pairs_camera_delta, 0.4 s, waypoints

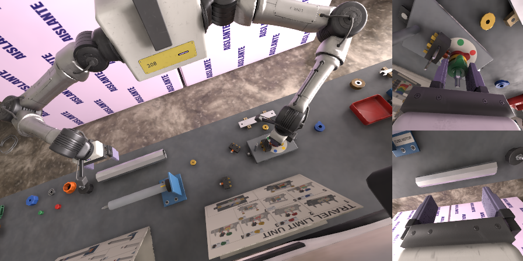R -359 114 725, 18 43 89, -94 33 2, 94. L 348 35 793, 17 43 89, 68 -70 21, 39. Base. Camera 851, -18 -43 -89

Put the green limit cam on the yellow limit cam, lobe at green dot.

R: position x=+0 y=+0 z=+0 | L: position x=+0 y=+0 z=+1 rotation rx=-0.1 ry=+0.0 rz=+0.0 grip=+15 | base forward=+0 left=+0 turn_left=+0.0
